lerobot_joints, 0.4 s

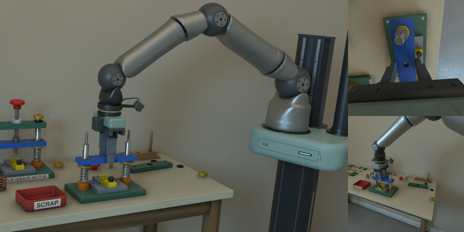R joints 28 56 5 70 -5 54 -1, 629 -274 906, 0 0 -100, 35 94 0, 40. Torso joints 578. Base. Camera 1640 654 1304, -80 -56 -19, -59 80 9
{"j1.pos": 28.0, "j2.pos": 56.2, "j3.pos": 5.4, "j4.pos": 69.8, "j5.pos": -5.5, "j6.pos": 54.5, "j7.pos": -1.0, "grip.pos": 36, "t1.pos": 578.0, "forward.pos": 0.0, "left.pos": 0.0, "turn_left.pos": 0.0}

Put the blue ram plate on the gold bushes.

{"j1.pos": 27.9, "j2.pos": 56.6, "j3.pos": 5.4, "j4.pos": 69.7, "j5.pos": -5.5, "j6.pos": 54.1, "j7.pos": -1.0, "grip.pos": 47, "t1.pos": 578.0, "forward.pos": 0.0, "left.pos": 0.0, "turn_left.pos": 0.0}
